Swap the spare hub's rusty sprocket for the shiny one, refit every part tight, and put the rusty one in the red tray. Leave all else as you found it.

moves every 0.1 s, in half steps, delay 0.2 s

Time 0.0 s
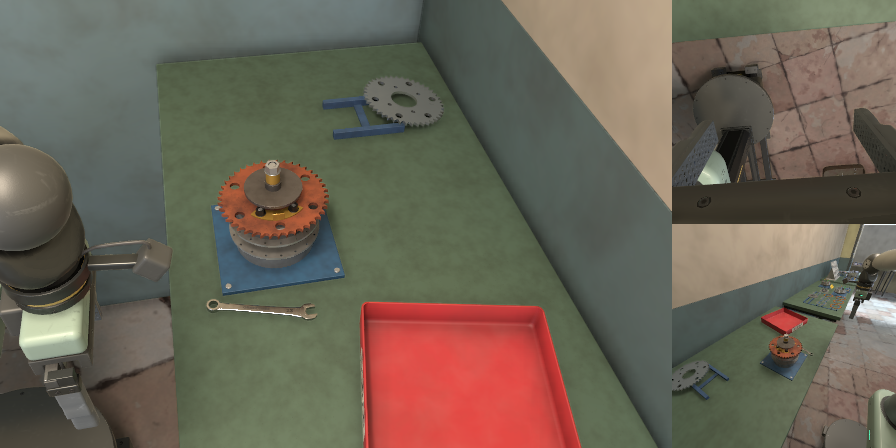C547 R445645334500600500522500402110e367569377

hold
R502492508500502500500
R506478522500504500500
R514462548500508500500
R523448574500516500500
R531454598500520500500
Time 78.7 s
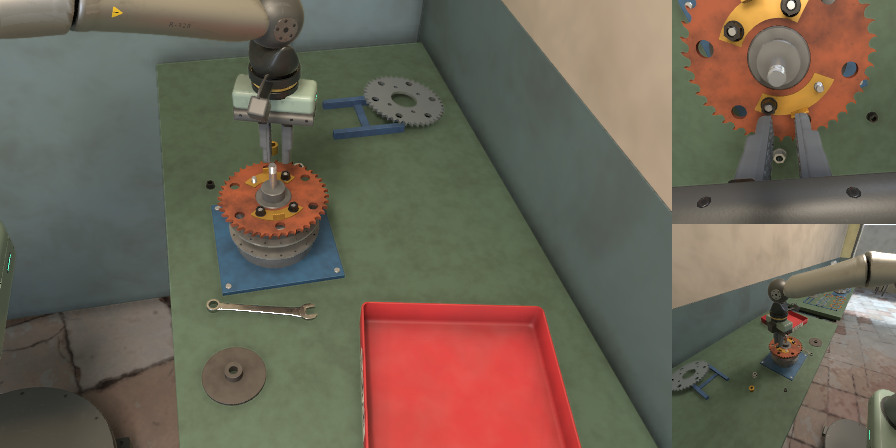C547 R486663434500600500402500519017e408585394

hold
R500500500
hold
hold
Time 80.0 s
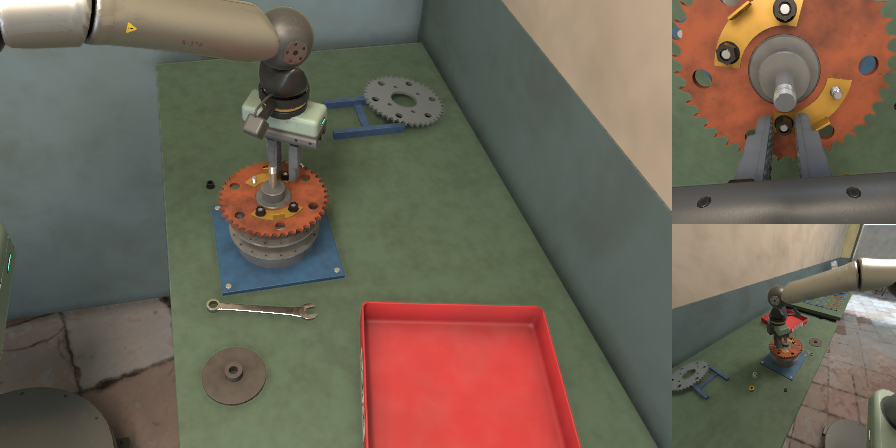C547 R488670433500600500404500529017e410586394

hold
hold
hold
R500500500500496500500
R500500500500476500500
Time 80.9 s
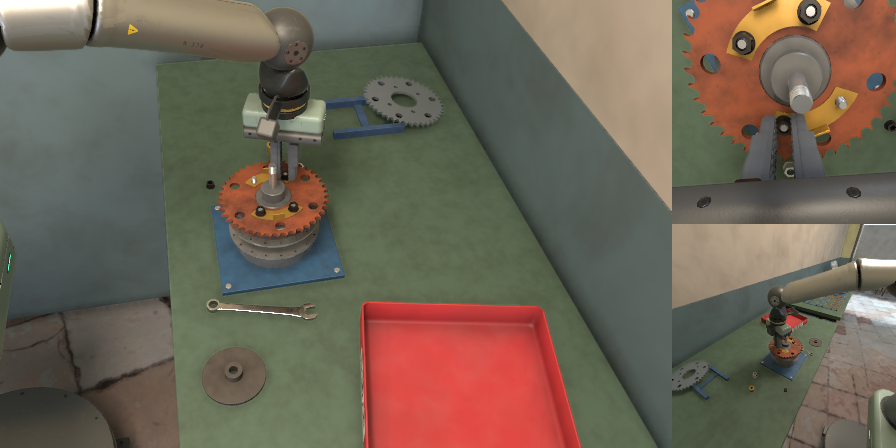C547 R488670433500600500400500493011e410586393

R500500500500390500500
R500500500500392500500e512510472
R498500500500392500500
R498500500500390500500
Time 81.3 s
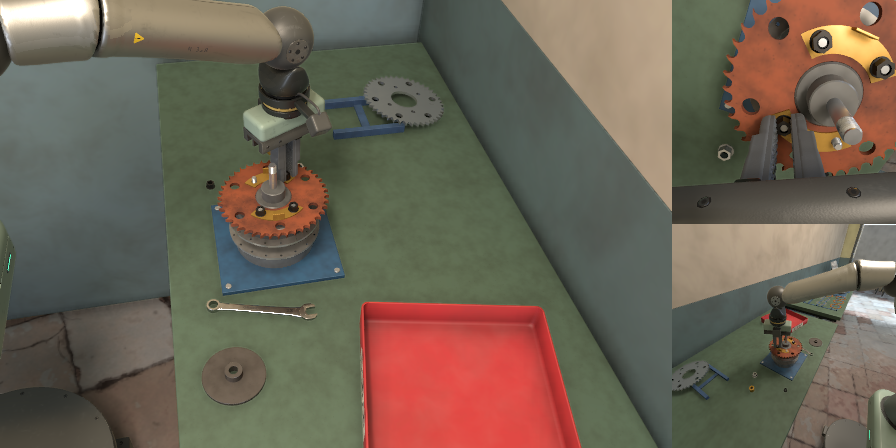C547 R488670433500600500437500422011e413588387

R498500500500390500500
R498500500500392500500e516516470
R498500500500392500500
R498500500500390502500
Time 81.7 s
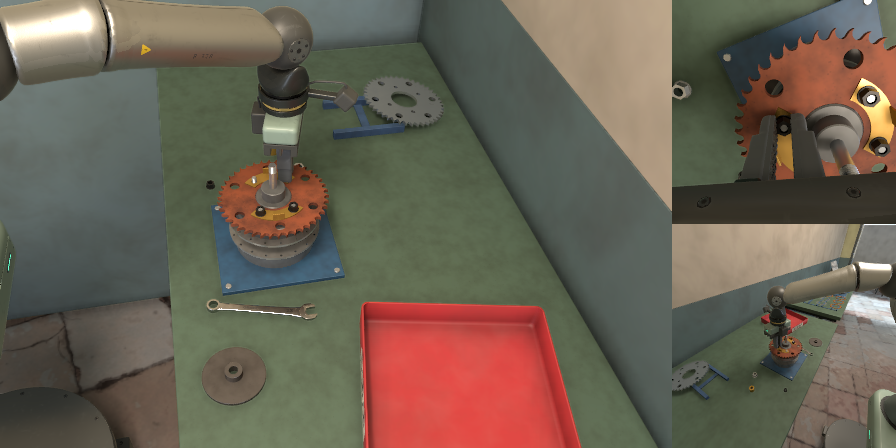C547 R488670433501600500515500401011e416591381

R498500500500390502500
R498500500500390502500e518522472
R498500500500390500500
R498500500500392500500
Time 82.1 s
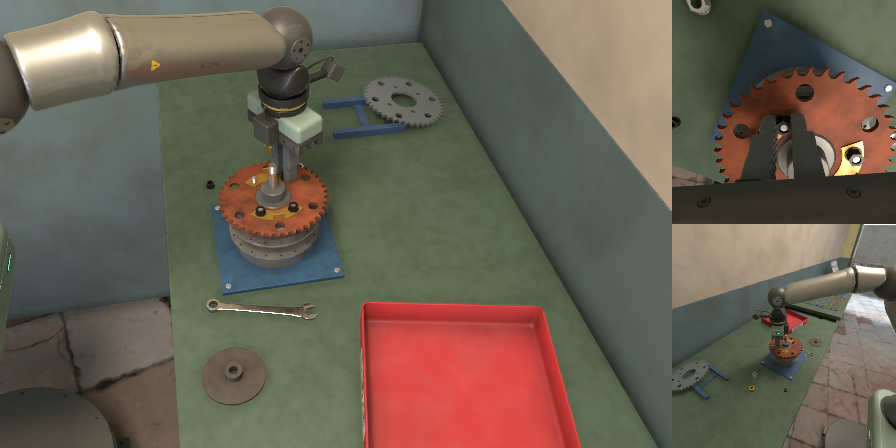C547 R488670433500600500583500445011e419595376

R500500500500392500500e520528472
R500500500500390500500
R500500500500390500500
R500500500500392500500e520530478
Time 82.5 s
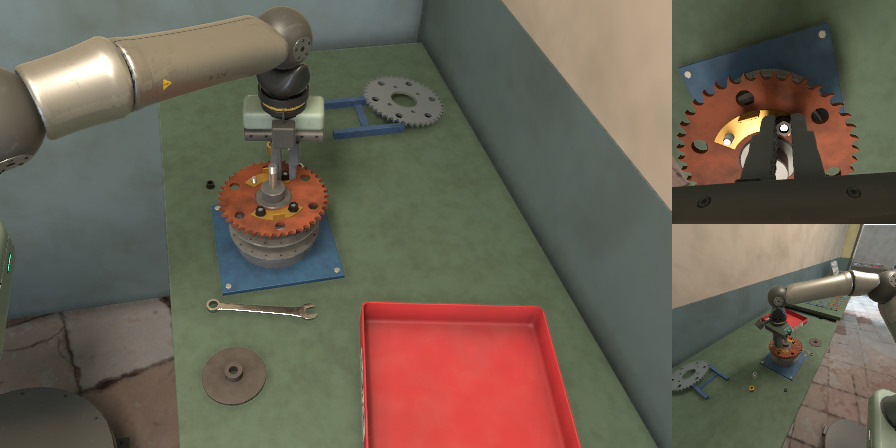C547 R488670433500600500597500524011e423600370

R500500500500394500500
R500500500500412500500
R500500500500434500500
R500500500500464500500
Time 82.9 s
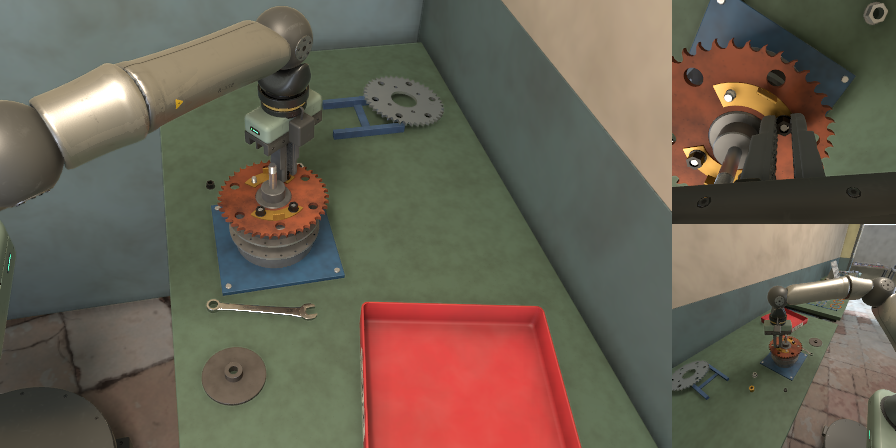C547 R487670433500600500554500584011e427606366

hold
hold
R500500500500500500510
R500500500500500500506
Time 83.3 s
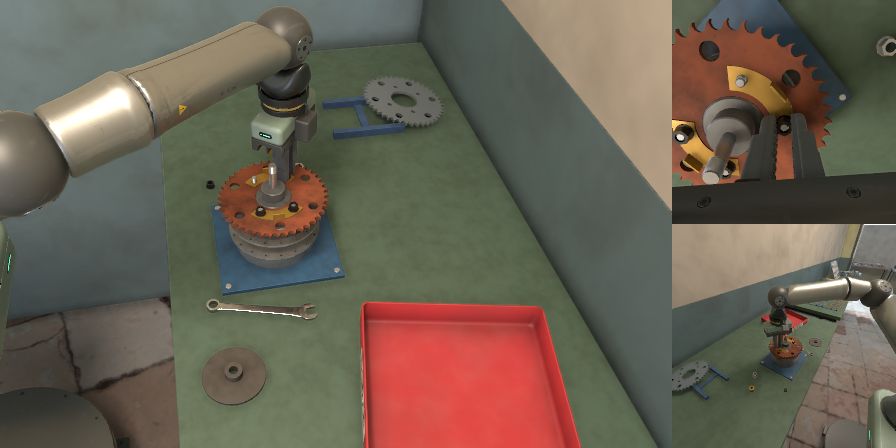C547 R487670433500600500540500592011e427607365

R500498500500502500500
R500490500500516500500e500498502
R500484500500536500500e496490506
R500490500500568500500e488480512
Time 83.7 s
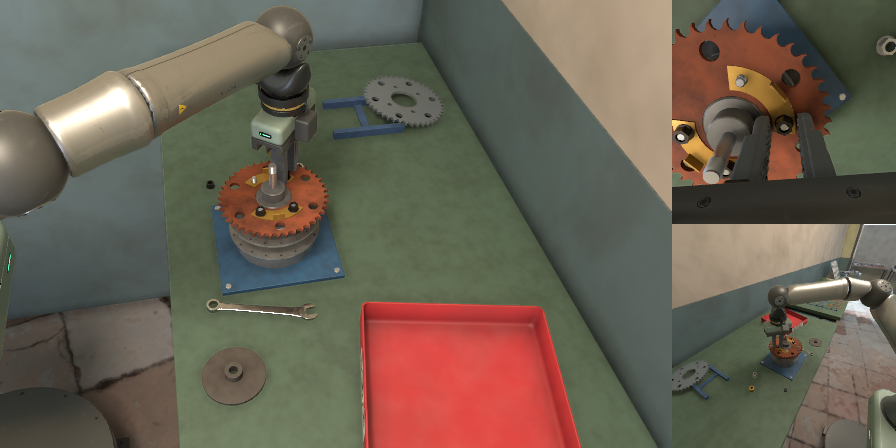C547 R488669433500600500544500590021e427607365

R500496500500594500500e484474518
R500500500500606500500
R500500500500608500500
R500500500500608500500
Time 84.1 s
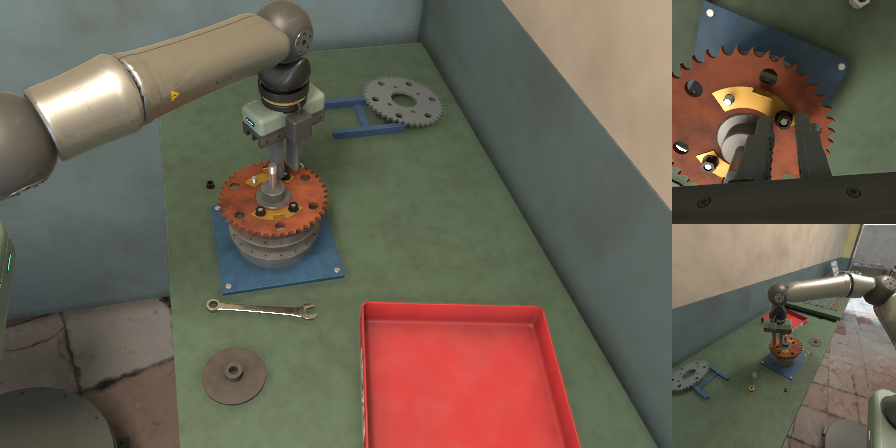C547 R488667433500600500589500545017e424601369

R500500500500608500500e484478520
R498500500500608500500
R500500500500608500500
R500498500500608500500
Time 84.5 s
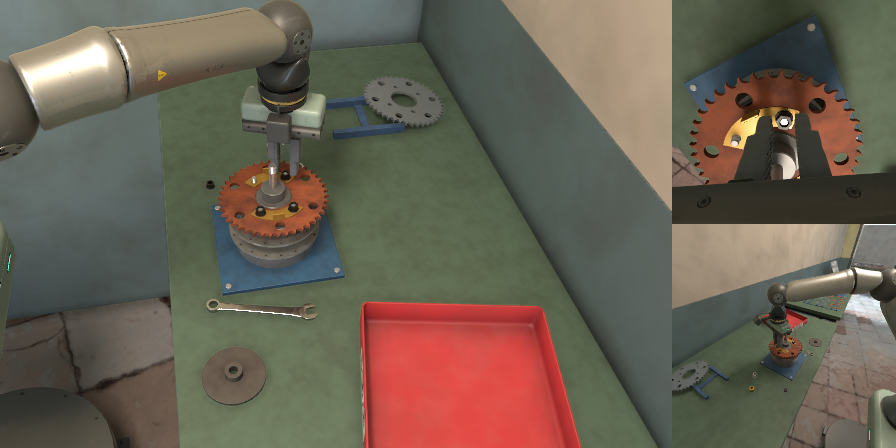C547 R488668433500600500594500466017e420596374

R500500500502610500500e486482522
R500500500502610500500
R500500500500608500500
R500498500500608500500
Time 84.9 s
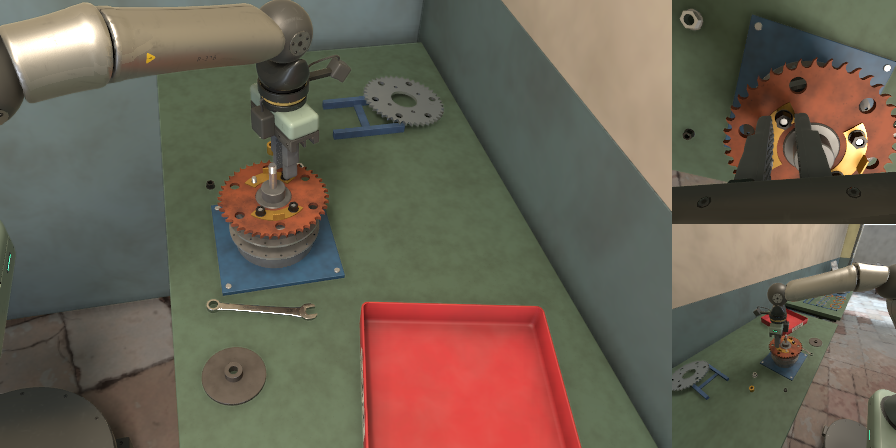C547 R488667433500600500538500408017e416591380

R500500500500608500500e488490522
R500500500500608500500
R500500500500608500500
R500498500500608500500
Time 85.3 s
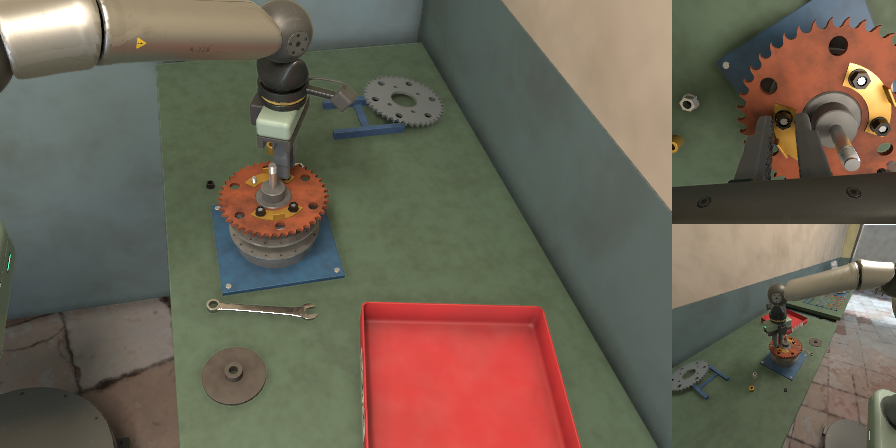C547 R488667433500600500458500409017e413589385

R500500500500608500500
R500502500500608500500e492492518
R500500500500608500500
R500500498500608500500
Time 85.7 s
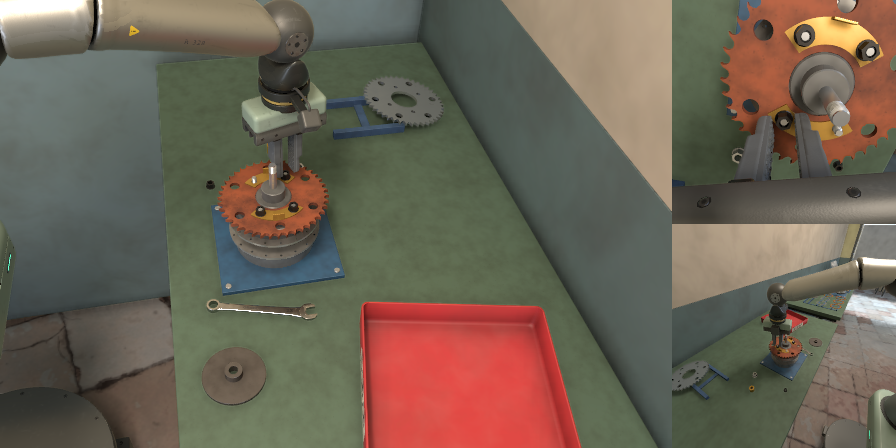C547 R487667433500600500405500468017e411586391

R500500500500608500500
R500500500500610500500e490496518
R500502500500604500500
R500508500500578498500
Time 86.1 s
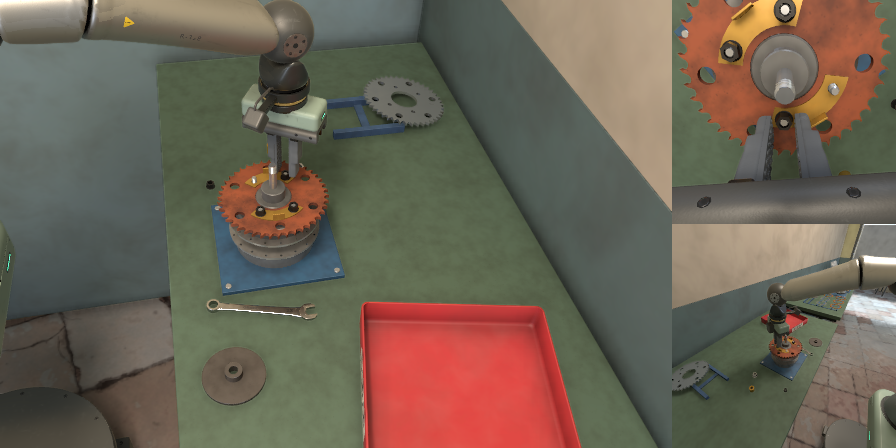C547 R488667433500600500413500549017e409585396

R500514500500550498500
R500512500500524500500
hold
R500500500500500500500
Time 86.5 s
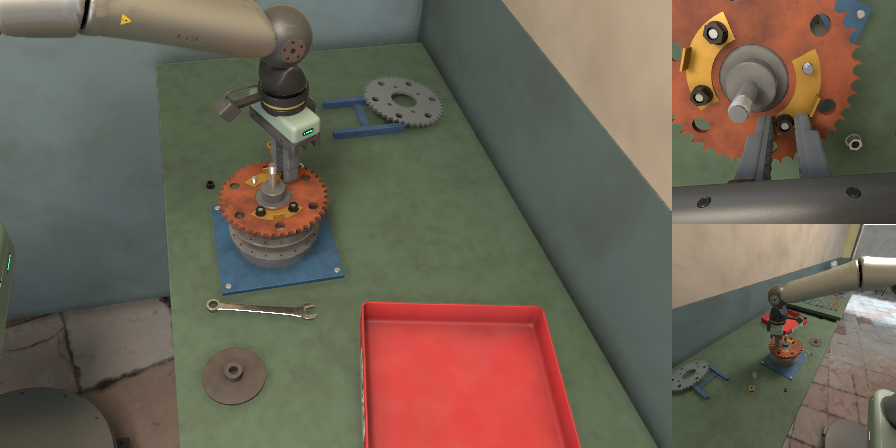C547 R488669432500600500440500580017e408585398

R500500500500500500483
hold
hold
hold
R500500500500496500500
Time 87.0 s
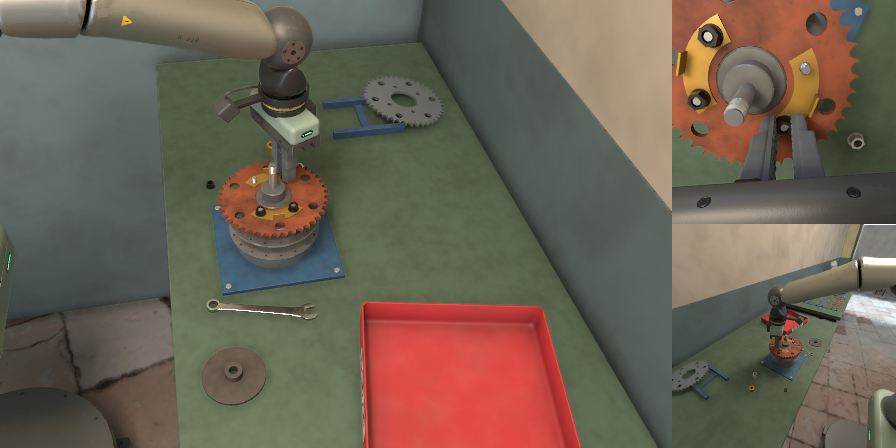C547 R487670433500600500441500580011e408585398

R500500500500482500500
R500500500500460500500
R500500500500430500500
R500500500500406500500e510506476
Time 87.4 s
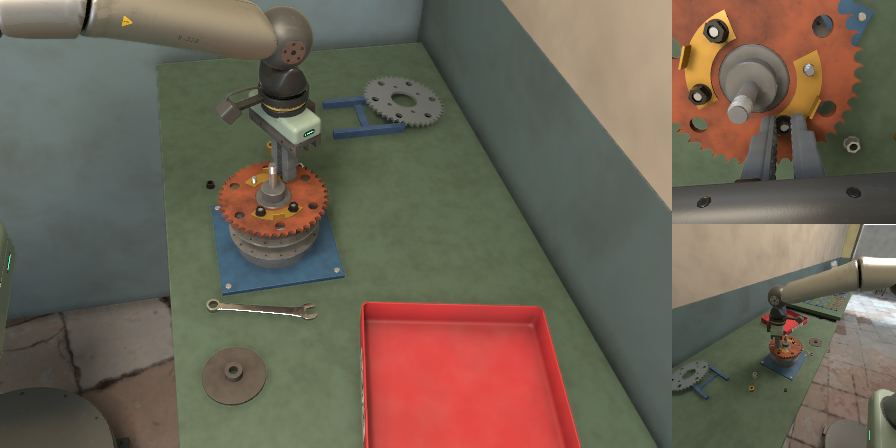C547 R487670433500600500429500570011e408585397

R500500500500396500500
R500500500500392500500
R500500500500392500500
R500500500500392500500e512508474
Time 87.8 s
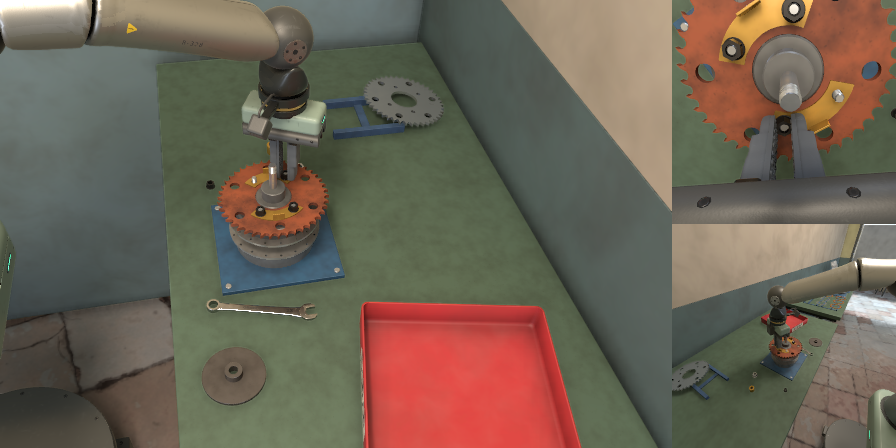C547 R488669433500600500400500502011e410586393

R500500500500392500500
R500500500500392500500
R500500500500394500500
R498500500500394500500e514512472
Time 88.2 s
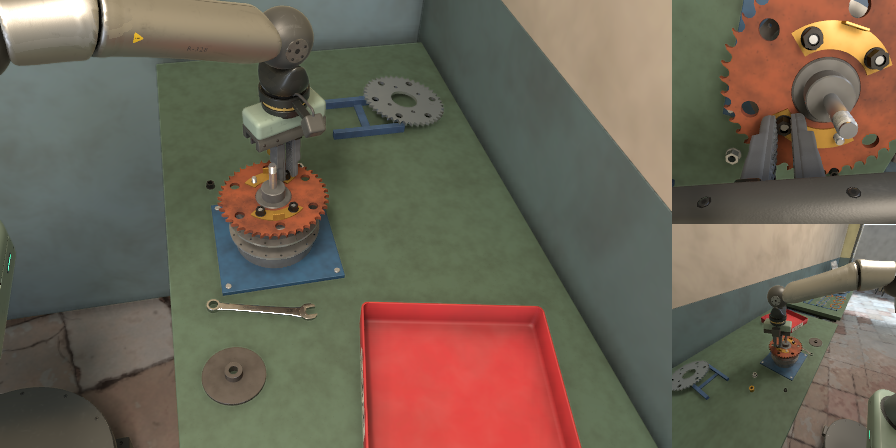C547 R488669433500600500430500428011e412588388

R498500500500392500500
R498500500500392500500
R498500500500392500500
R498500500500392500500e518518472
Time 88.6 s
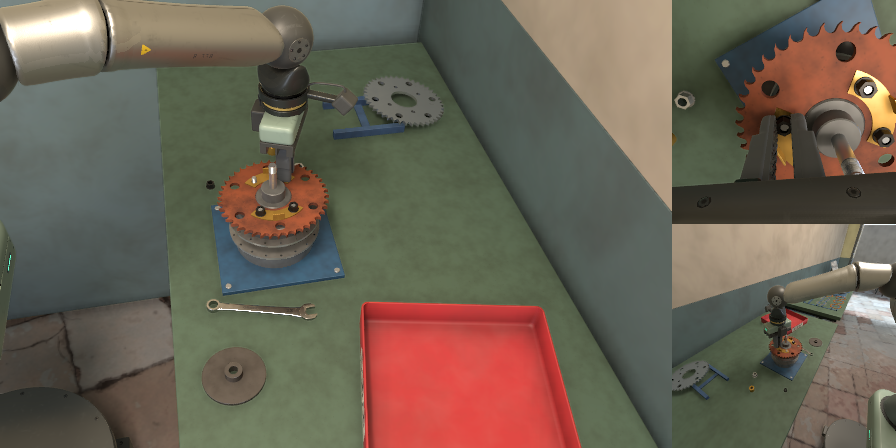C547 R488669433500600500504500400011e415591382

R498500500500392500500
R498500498500392500500
R498500498500392500500
R498500498500394500500e520524472
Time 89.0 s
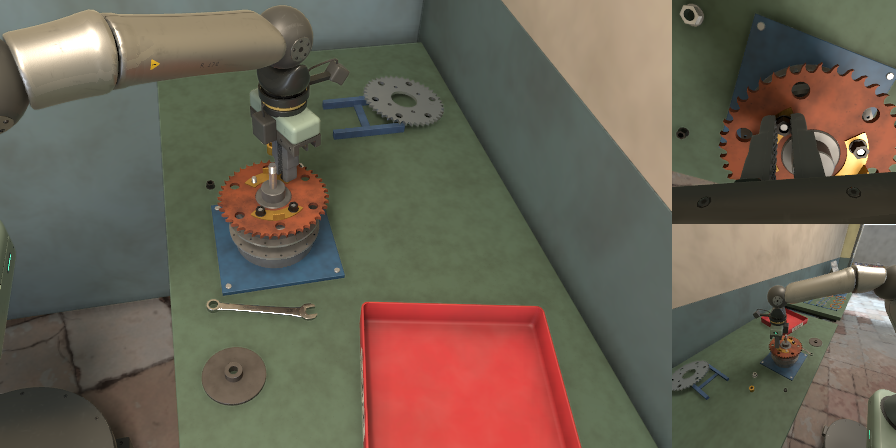C547 R488669433500600500576500435011e418594376

R498500498498394500500
R500500498498392500500
R500500498500392500500e520530476
R500500498500392500500
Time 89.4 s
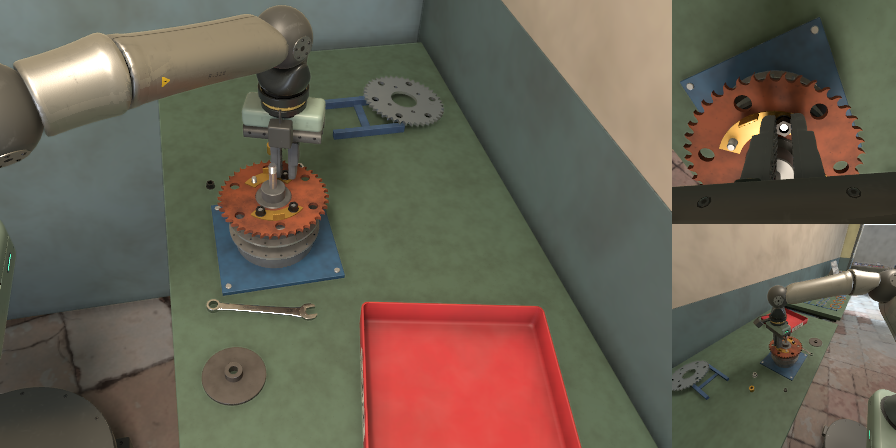C547 R488669433500600500599500510011e422599371

R500500498500392500500
R500500498500396500500e520530480
R500500498500420500500
R500500498500448500500
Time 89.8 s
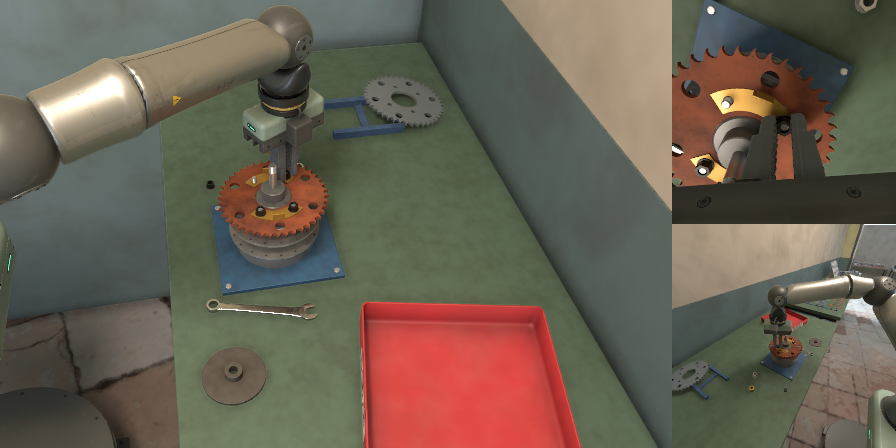C547 R487669433500600500561500579011e426606366

R500500498500474500500
hold
hold
R500500498500500500510
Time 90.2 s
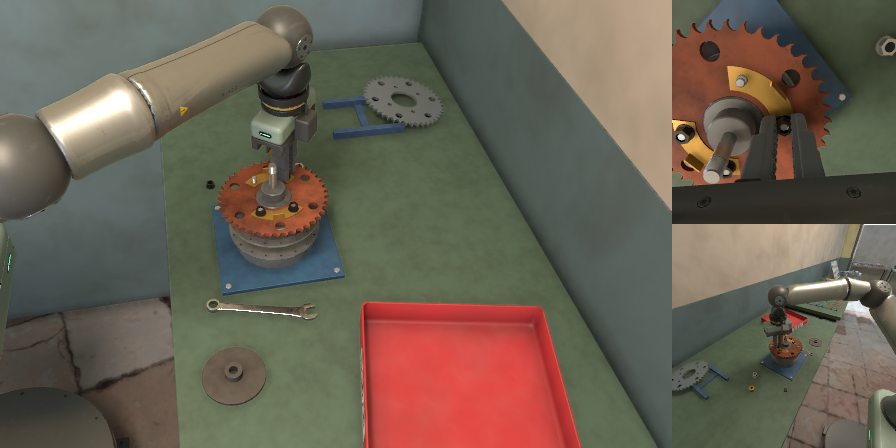C547 R487669433500600500539500592011e427608365

R500500498500500500506
R500500500
hold
R500500502500504500500
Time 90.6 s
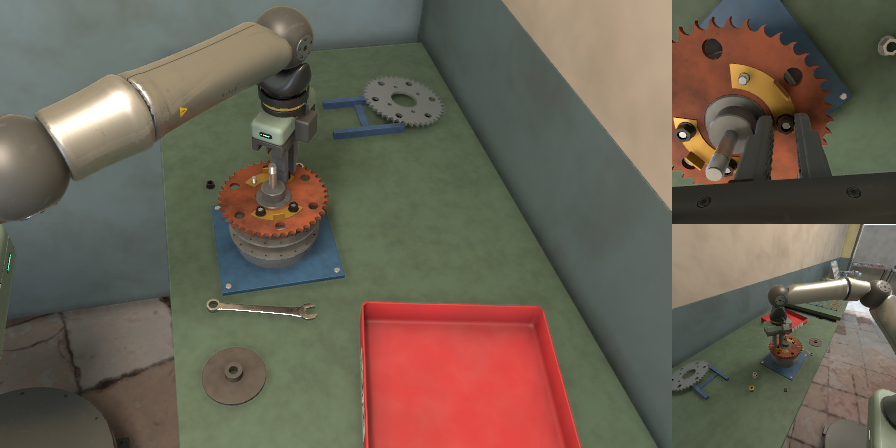C547 R488669432500600500539500592017e427608365

R500492500500518500500
R500484500500536500500
R500488500500566500500e488480512
R500496500500594500500e486476516
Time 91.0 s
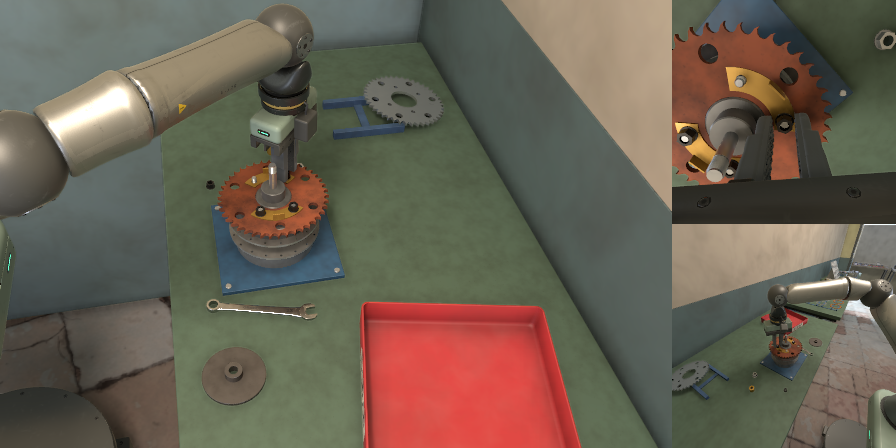C547 R488667433500600500552500586017e426606366

R500500500500606500500
R498500500500608500500
R500500502500608500500e484476522
R500500500500608500500
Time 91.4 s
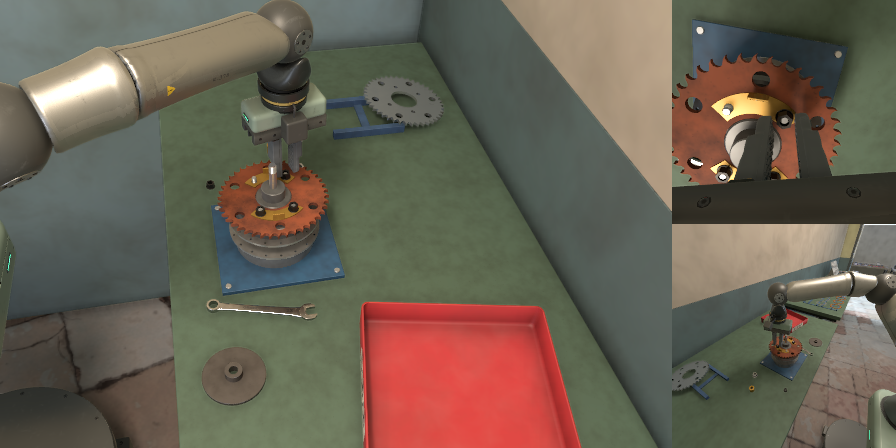C547 R487667433500600500596500527017e422600370

R500500500500608500500
R500498500500608500500e484478524
R500500500500608502500
R500500498500610500500
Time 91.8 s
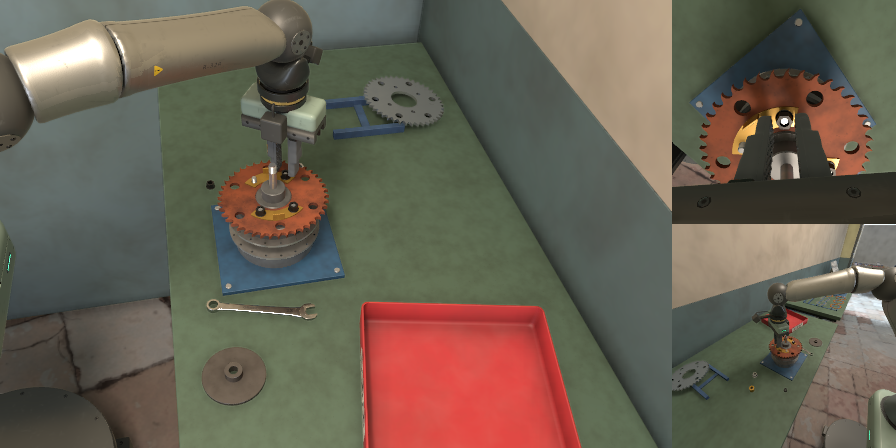C547 R487667433500600500585500447017e419595375

R500500502500608500500
R500500500500608500500e486486522
R502500500500608500500
R500500500500608500500
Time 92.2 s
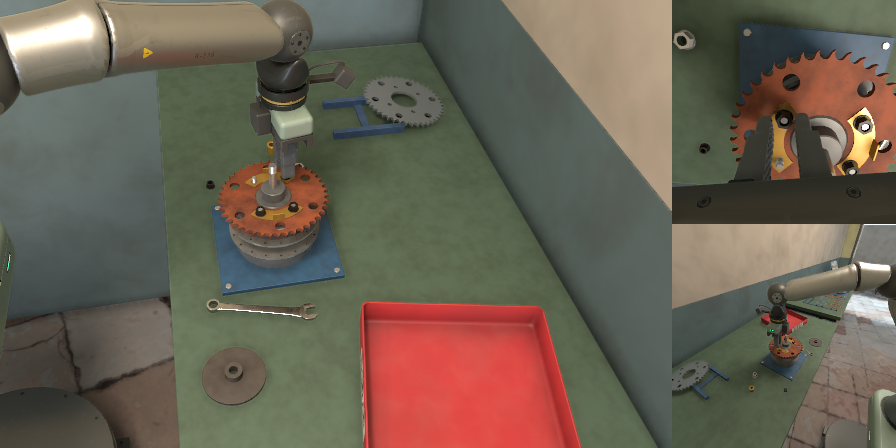C547 R488667433500600500519500402017e415591381

R500498500500608500500
R500500500500608500500e488490520
R500500500500608500500
R500500500500610500500
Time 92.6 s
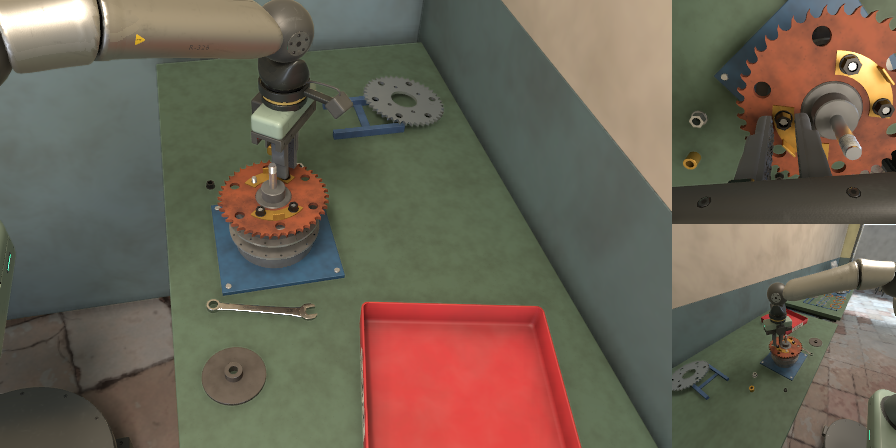C547 R488667433500600500441500419017e412588387

R500500500500608500500
R500500500500608500500e490492518
R500500500500608500500
R500500500500608500500
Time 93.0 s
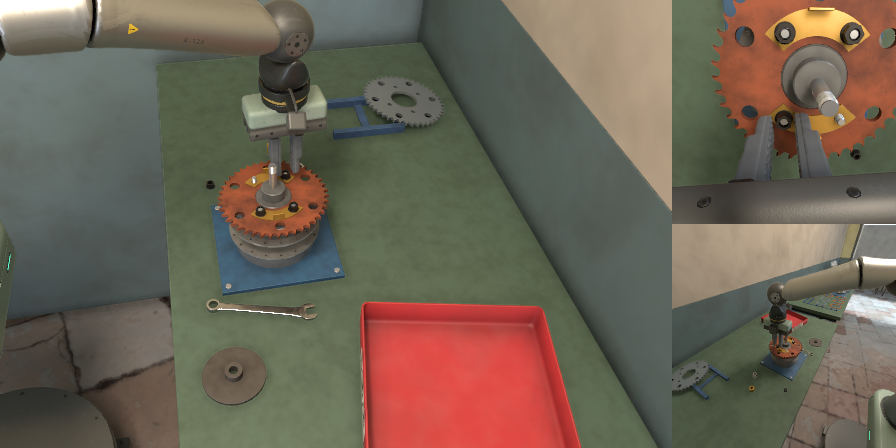C547 R488667433500600500401500489017e410586392

R500500500500608500500
R500500500500604500500
R500508500500580500500e496500510
R500516500498550500500
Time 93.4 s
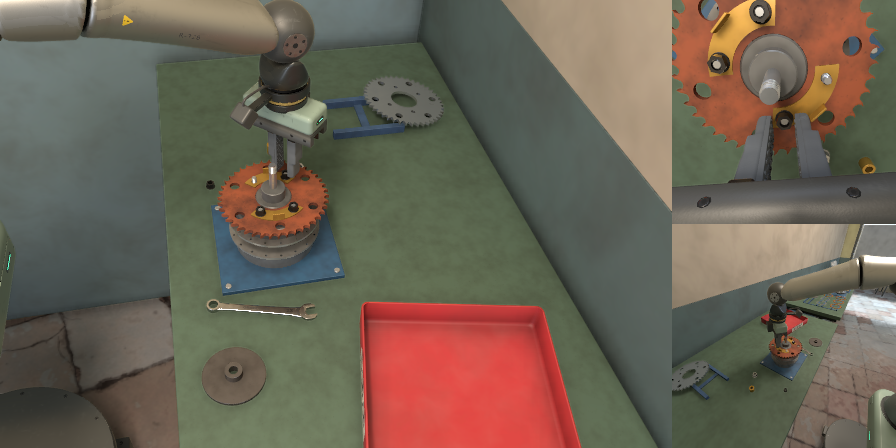C547 R488667433500600501423499564017e408585397

R500512498498524500500
hold
R500500498
R500502500500500500483
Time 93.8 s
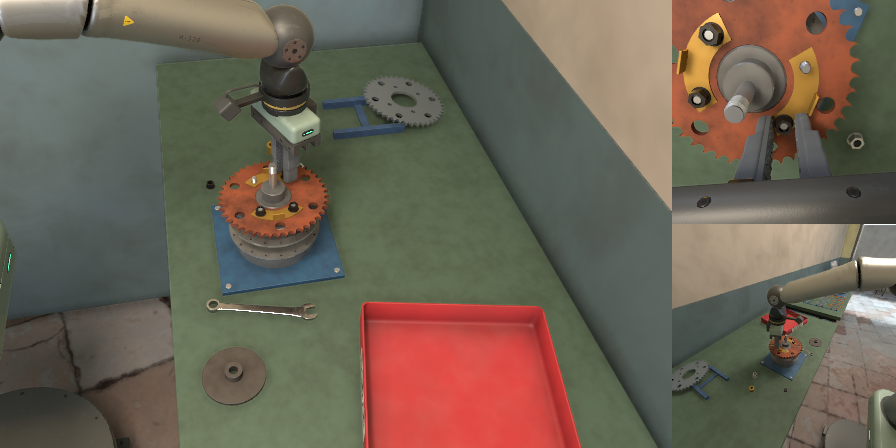C547 R487669433500600500441500581017e408585398

hold
hold
hold
R500500500500496500500
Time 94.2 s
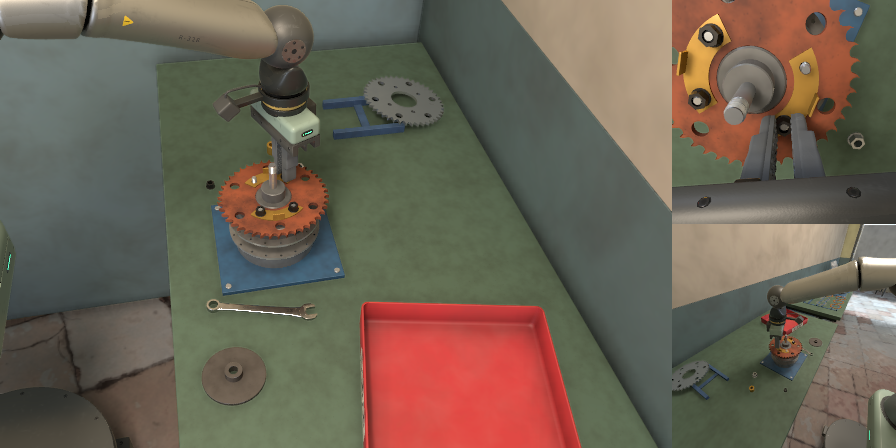C547 R487669433500600500441500581011e408585398

R500500500500482500500
R500500500500460500500
R500500500500430500500
R500500500500406500500
R500500500500396500500e510506474
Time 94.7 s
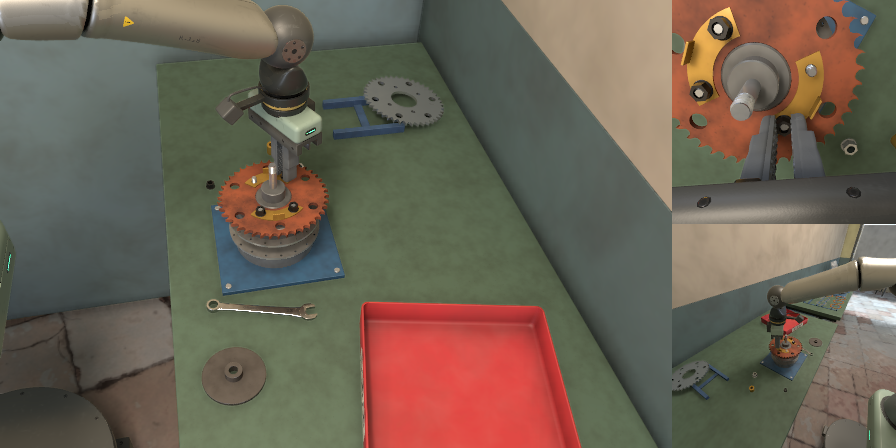C547 R487669433500600500424500566011e409585396

R500500500500392500500
R500500500500392500500
R500500500500392500500
R500500500500392500500
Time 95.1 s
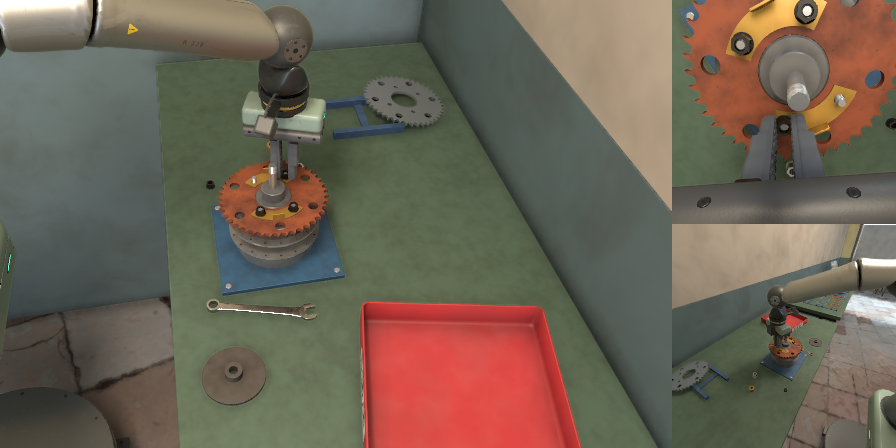C547 R488669433500600500400500492011e411587391

R500500500500392502500e514510472
R500500500500392502500
R500500500500394500500
R498500500500394500500e514514472
